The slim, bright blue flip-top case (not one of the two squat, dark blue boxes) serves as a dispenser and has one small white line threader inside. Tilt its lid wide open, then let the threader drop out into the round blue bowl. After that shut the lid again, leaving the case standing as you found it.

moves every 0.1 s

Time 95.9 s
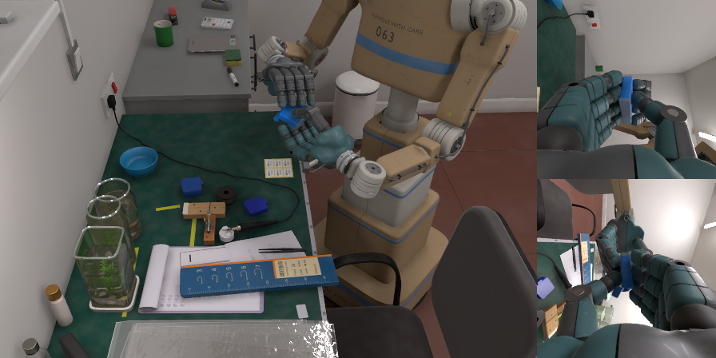C541 R518695556523513403511401490012t500479678i543517683m514517683r486517683l457517683e541718686 L520699540437485576507401487012t500520679i543483683m514483684r486483683l457483683e625716543

hold
Lt500487495i500507498m500508497r500508497l500508497
Lt500495498i500502499m500503499r500503499l500503499
Lt500501500i500499500m500499500r500499500l500499500
Li500499500m500499500r500499500l500499500
Lt500502500i500499500m500499500r500499500l500499500
Lt500503500i500499499m500499499r500499499l500499499
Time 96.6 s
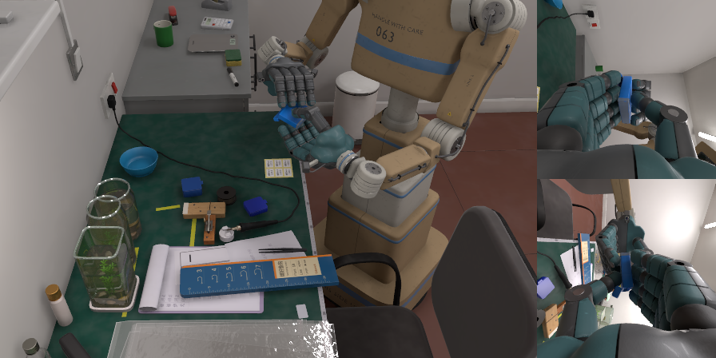C541 R518695556523513403511401489012t500479678i543517683m514517683r486517683l457517683e541718686 L520699540437485576507401487016t500521680i543480684m514480684r486480684l457480684e625716543

Lt500507500i500495499m500494499r500494499l500494499
Lt500512501i500490500m500490499r500490499l500490499
Lt500517501i500486500m500488499r500488499l500488499
Lt500516501i500487500m500484499r500483500l500485500
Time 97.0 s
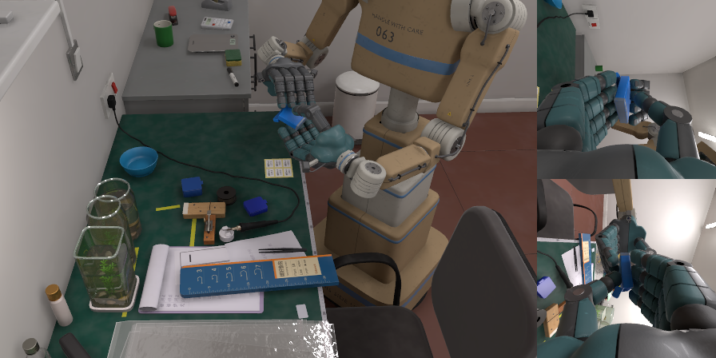C541 R518695556523514404511401489012t500479678i543517683m514517683r486517683l457517683e541718686 L520699540437485576507401487030t500528680i543472684m514472683r486472683l457472683e625716543

Lm500489500r500490500l500490500
Lt500507500i500495500m500494500l500495500
Lm500499500r500499500
hold
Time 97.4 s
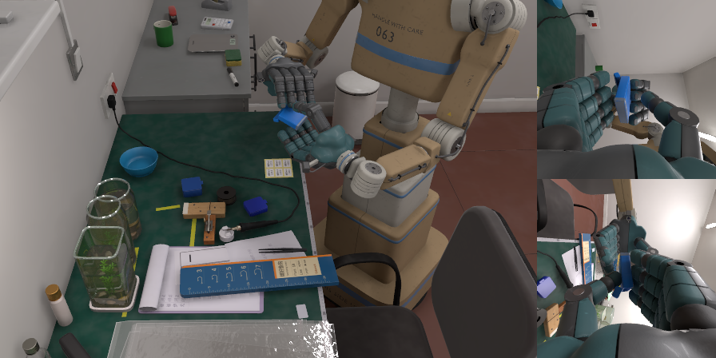C541 R518695556523514404511401489012t500479678i543517683m514517683r486517683l457517683e540718686 L520699540437485576507401487055t500542681i543461683m514461683r486461683l457461683e625716543

L502499499
L506499495
R500499500 L511500490
R489502502499502500500 L515502485
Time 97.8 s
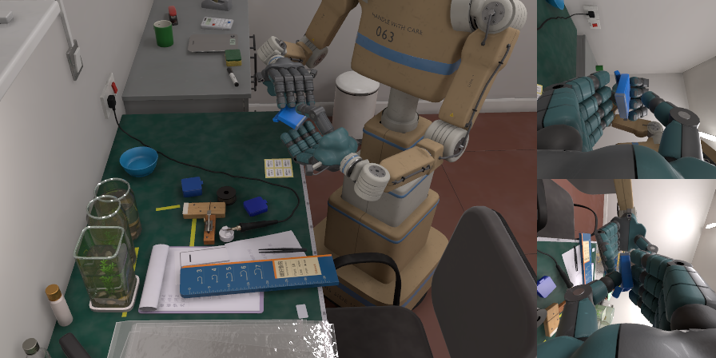C541 R517695556522514403511401489012t500479678i543517683m514517683r486517683l457517683e540718686 L523700537437486576507401487055t500542681i543461683m514461683r486461683l457461683e626716541

R476506504498503500500 L517502482
R463511506497504500500 L517502481
R454514507496506499500 L517502481
R452514508496508499500 L516502484
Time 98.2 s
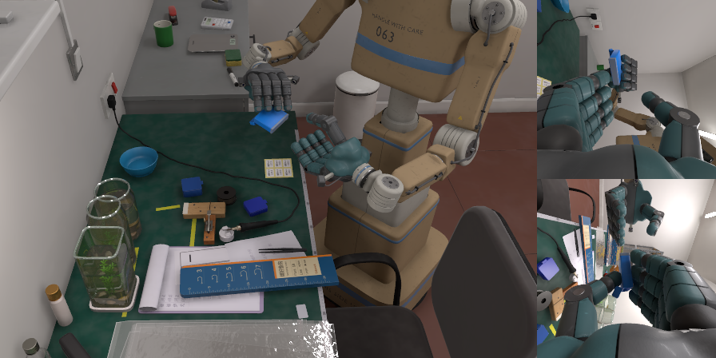C541 R502700558517510402510401492012t500479678i543517683m514517683r486517683l457517683e533712692 L529701529437486576507401487055t500542681i543461683m514461683r486461683l457461683e631714535

R452514508496508500500 L513501488
R453514507496509500500 L508499494
R452514507496510500500
R452514508497510500500
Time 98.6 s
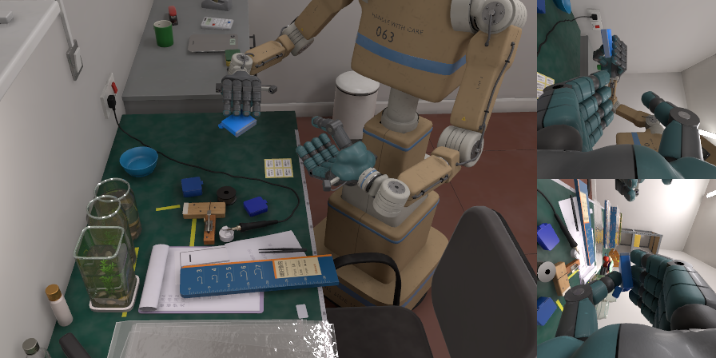C541 R477708562503504400509400497012t500479678i543517683m514517683r486517683l457517683e527709694 L532702526437486576507401487055t500542681i543461683m514461683r486461683l457461683e634714533

R452515508497511500500
R453514507497512500500 L501499500
R454514506498512500500
R454514506498512501500
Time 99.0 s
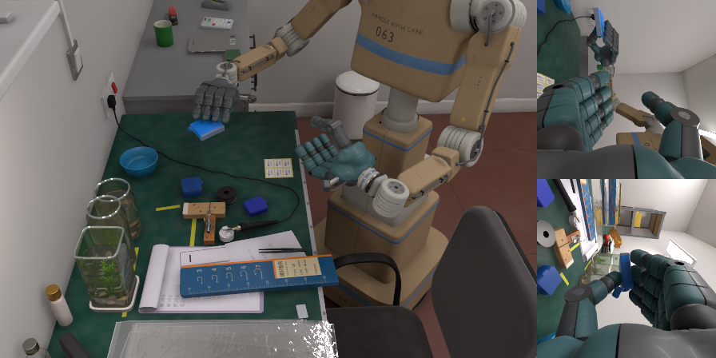C541 R454716566486500401508400499012t500479678i543517683m514517683r486517683l457517683e523708690 L532702526437485576507401487055t500542681i543461683m514461683r486461683l457461683e634714533

R453514506498512501500
R453513506499513500500
R454513506499513500500
R453514506500514500500
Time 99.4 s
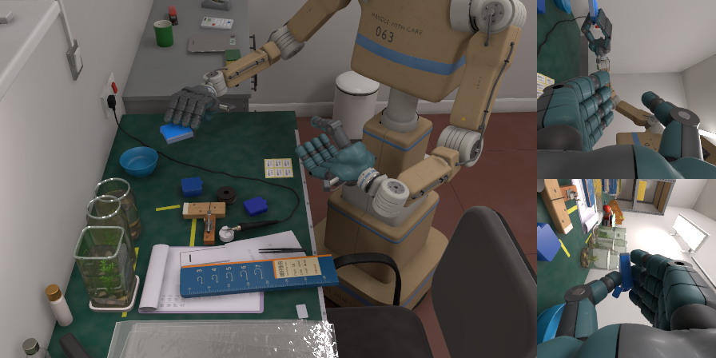C541 R432723570468498405509400499012t500479678i543517683m514517683r486517683l457517683e518708684 L532702526437486576507401487055t500542681i543461683m514461683r486461683l457461683e634714533

R453514506500514500500
R453513506500514501500
R455513505501514501500
R463511504501512500500
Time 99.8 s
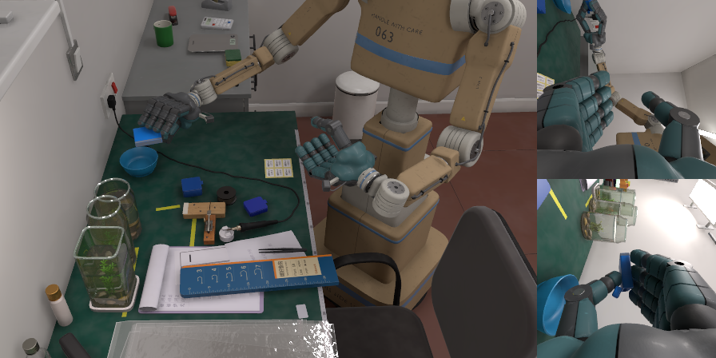C541 R413729573452498412509400497012t500479678i543517683m514517683r486517683l457517683e512707673 L532702526437486576507401487055t500542681i543461683m514461683r486461683l457461683e634714533

R472508503501510499500t500515495m500489496r500489496
R487503501501506500500
hold
R502497500
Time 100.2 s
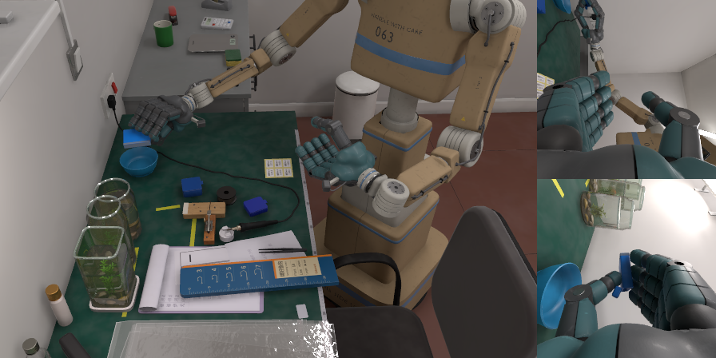C541 R404732574444499417508400495012t500479678i543516683m514516683r486516683l457516683e510706668 L532702526437485576507401487055t500542681i543461683m514461683r486461683l457461683e634714533

hold
hold
R502498499
hold
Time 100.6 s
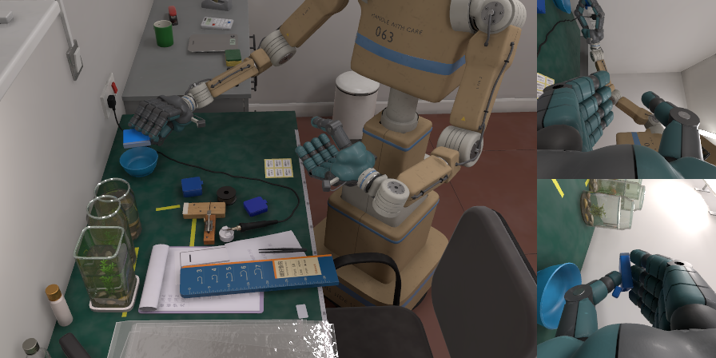C541 R404732574444500417508400495012t500479678i543516683m514516683r486516683l457516683e510706668 L532702526437485576507401487055t500542681i543461683m514461683r486461683l457461683e634714533

hold
hold
R502498501497499496500
R503499501494499492500
R502501501492499489500 L501499500
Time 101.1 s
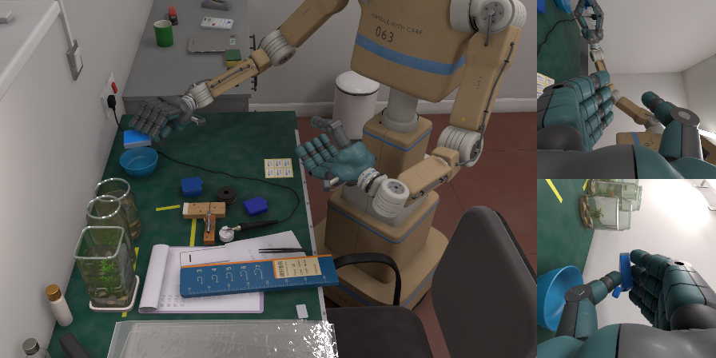C541 R404732574445499417502400500012t500479678i543516683m514516683r486516683l457516683e510706668 L532702526437485576507401487055t500542681i543461683m514461683r486461683l457461683e634714533

R502504501490499487500
R502506501489500486500
R501508501490500486500
R501510502490500486500
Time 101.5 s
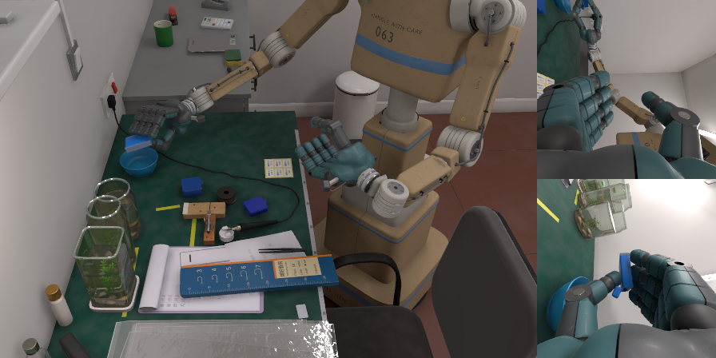C541 R404735574445497416484402514012t500479678i543516683m514516683r486516683l457516683e509706665 L532702526437485576507401487055t500542681i543461683m514461683r486461683l457461683e633714533

R500510502490500486500
R500508502490500486500
R499504502490500485500
R499500502490499485500
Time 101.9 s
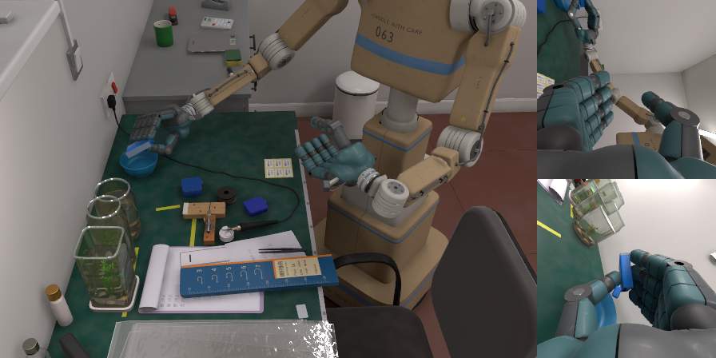C541 R404740575445496417463412529012t500479678i543516683m514516683r486516683l457516683e508706661 L532702526437485576507401487055t500542681i543461683m514461683r486461683l457461683e634714533

R499496502490499486500
R498495503490500486500
R498494503490500486500
R498493503490500485500
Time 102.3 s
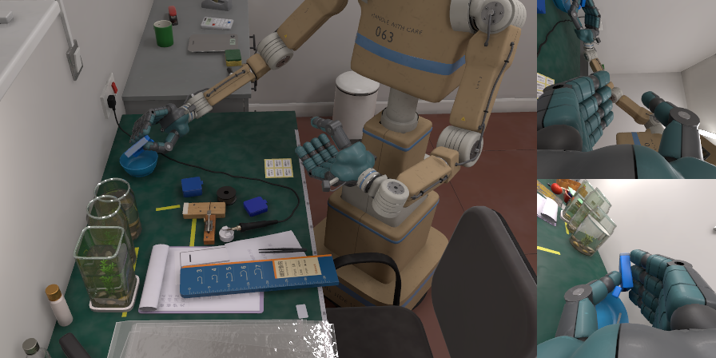C541 R402740576444495417442431543012t500479678i543516683m514516683r486516683l457516683e507705660 L532702526437485576507401487055t500542681i543461683m514461683r486461683l457461683e634714533

R498494503490500485500
R498495504490500486500
R498495504490500486500
R497495504490499486500
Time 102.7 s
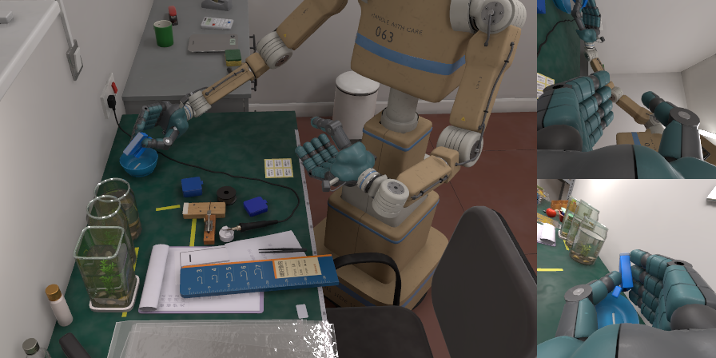C541 R400739577443495418430450552012t500479678i543516683m514516683r486516683l457516683e506704660 L532702526437485576507401487055t500542681i543461683m514461683r486461683l457461683e634714533

R497496504490499486500
R498498503492500488500
R500498502494500491500
hold
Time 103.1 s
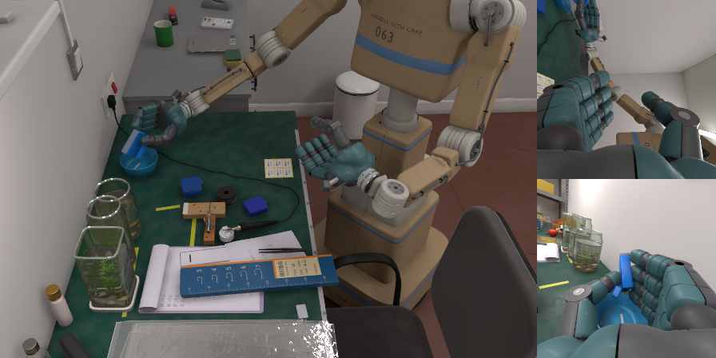C541 R398739579443494418422475557012t500479678i543516683m514516683r486516683l457516683e505703659 L532702526437485576507401487055t500542681i543461683m514461683r486461683l457461683e634714533

R502496501
R502497501500501500500
hold
hold
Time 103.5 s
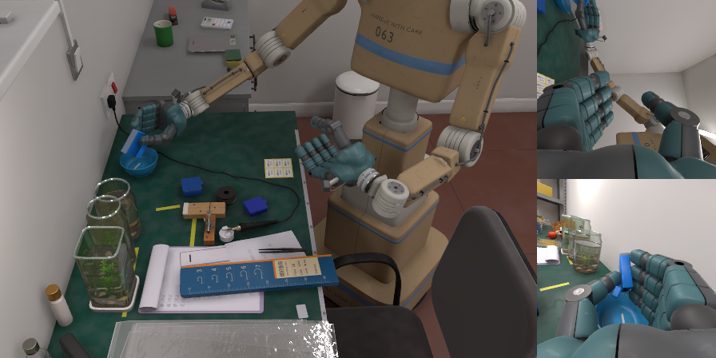C541 R398739579442494419422476557012t500479678i543516683m514516683r486516683l457516683e505703659 L532702526437485576507401487055t500542681i543461683m514461683r486461683l457461683e634714533

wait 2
R503496500
R503495500
R503495500
R502496501
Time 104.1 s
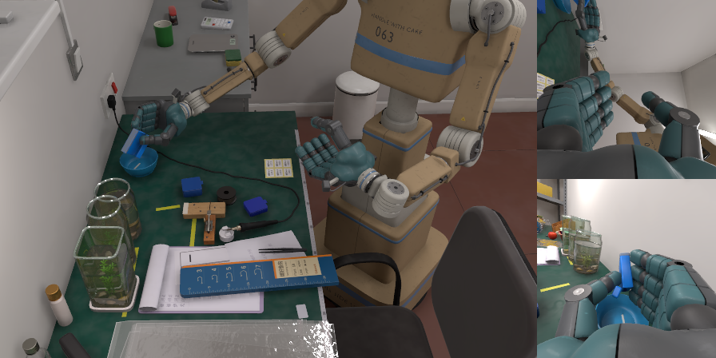C541 R398738579442494419422476557012t500479678i543516683m514516683r486516683l457516683e505703660 L532702526437485576507401487055t500542681i543461683m514461683r486461683l457461683e634714533

hold
hold
R502486500 L498499498495501504500
R503475500500499501500 L494499496489502508500
R509471499502496507500 L491499495484503511500
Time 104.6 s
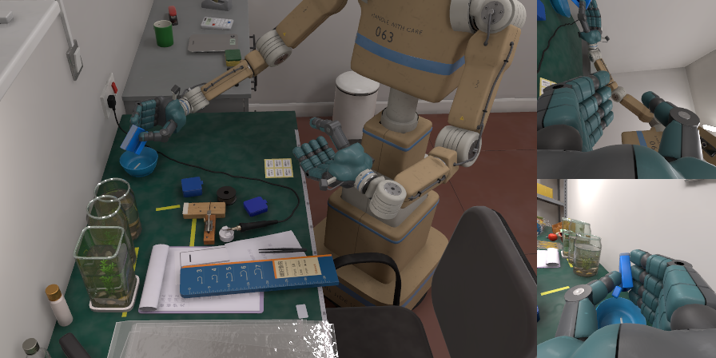C541 R398734579443494418422475557012t500479678i543516683m514516683r486516683l457516683e506703664 L530702525439488578513401495055t500542681i543461683m514461683r486461683l457461683e631712530

R514474498504492513500 L488500493481503513500
R519480496506489517500 L487499492479503514500
R521487496507488519500 L487500492479503514500
R523490495506487521500 L488500493480503514500
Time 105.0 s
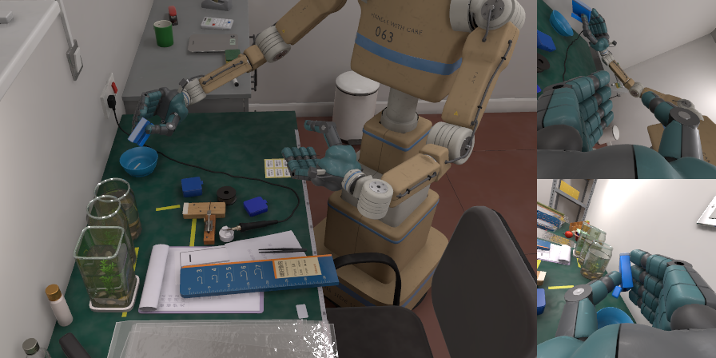C541 R404726577455491411422456544012t500479678i543516683m514516683r486516683l457516683e505702668 L525703522444498583532407519056t500542681i543461683m514461683r486461683l457461683e621703523

R523490495505487522500 L488499493480503513500
R523490495505487522500t500514495m500489495r500488495 L488499493479502513500
R523489495505487522500 L488499493479502514500
R522490495504488522500 L488500493480503514500
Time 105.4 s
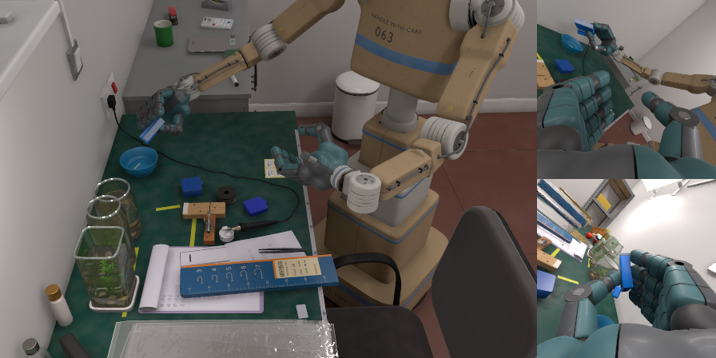C541 R415723574479488403437426523012t500479678i543516683m514516683r486516683l457516683e501699665 L518704518447514584554429546056t500542681i543461683m514461683r486461683l457461683e615696519

R523490494504488523500 L488499494480503514500
R523490493503488523500 L488499494480503514500
R523489494503488522500 L489499494479503514500
R524490494503488523500 L489499493479502514500
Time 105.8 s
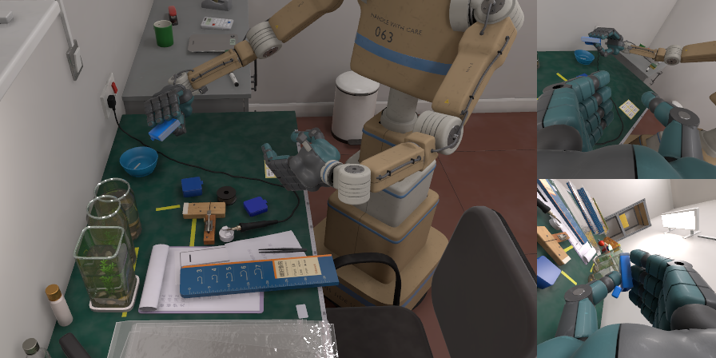C541 R424720571500490401464407509012t500479678i543516683m514516683r486516683l457516683e498695661 L511705515447527580570460559056t500542681i543461683m514461683r486461683l457461683e609690517

R524490495502489523500 L488499493480502514500
R524490494502489523500 L488500494480503514500
R524491494502489523500 L489500494480503513500
R524491494501489523500 L489499494480503513500
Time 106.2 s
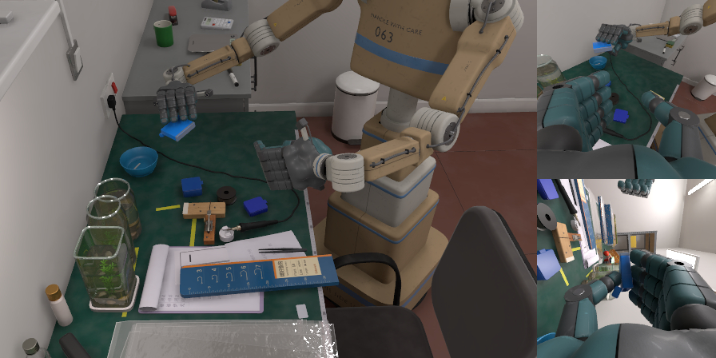C541 R434717568519498402498400502012t500479678i543516683m514516683r486516683l457516683e496693661 L505706512444539573578496563056t500542681i543461683m514461683r486461683l457461683e607688517

R524492494500489523500 L489499494481502514500
R524493494500489523500 L491500495483502512500
R524493494501490523500 L494500497487502509500
R524493494501490523500 L498498499493501505500
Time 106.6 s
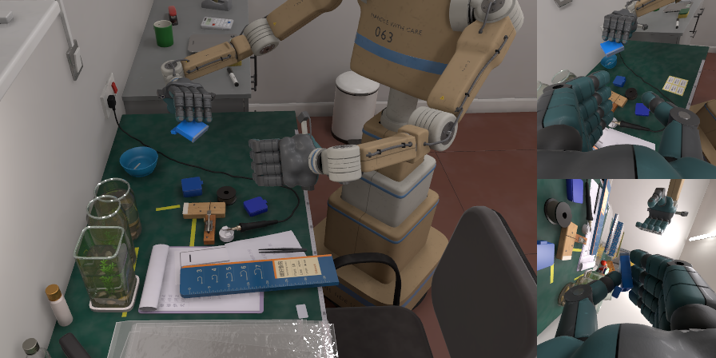C541 R442716565533507406529404503012t500479678i543516683m514516683r486516683l457516683e496692662 L500707509439545565579523557056t500542681i543461683m514461683r486461683l457461683e605688518

R524494494500490523500 L501498500
R524494493500490523500
R525495494500490523500
R525496494500490523500
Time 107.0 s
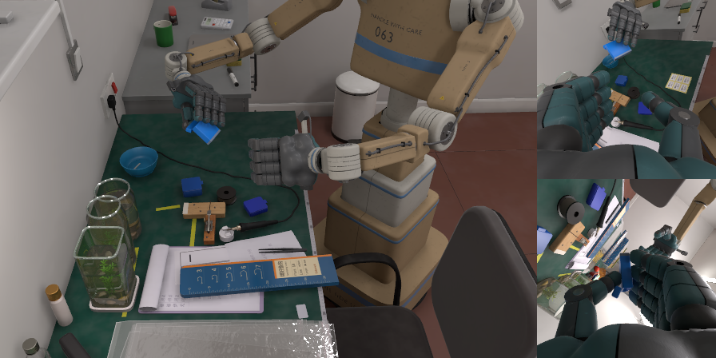C541 R454714562542523412563423510012t500479678i543516683m514516683r486516683l457516683e497693665 L500707509438546564578527556056t500542681i543461683m514461683r486461683l457461683e605688518

R525496494500489523500
R525496493499490523500
R526497493500490523500
R526498493500490523500
